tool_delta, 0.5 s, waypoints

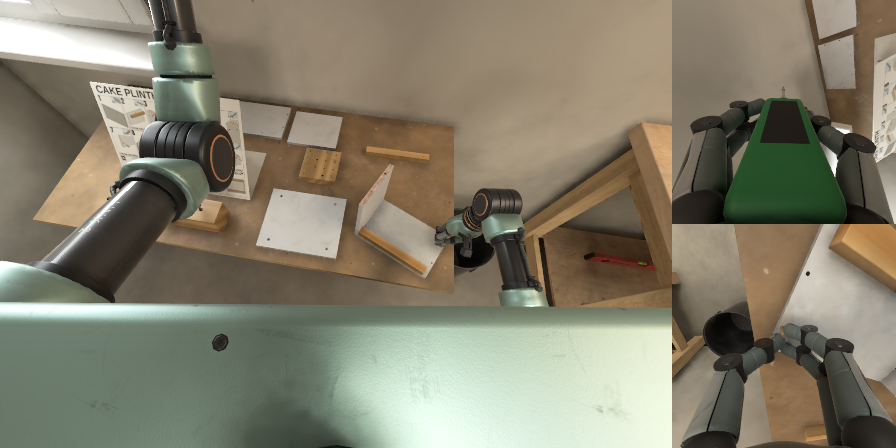R 314 747 295, -9 99 5, -98 -10 14, 0, tips 0 -8 145, 12 8 147, -12 3 146. L -190 253 624, 3 73 68, -53 59 -61, 35, tips 0 26 145, 12 -26 146, -12 -26 146. Base. Camera 785, 0 91 42, 100 0 0

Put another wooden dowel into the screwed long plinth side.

R499500503t500503498i500495498m500499500 L500500499500500500485t500458477i500532488m500537482 B500500500
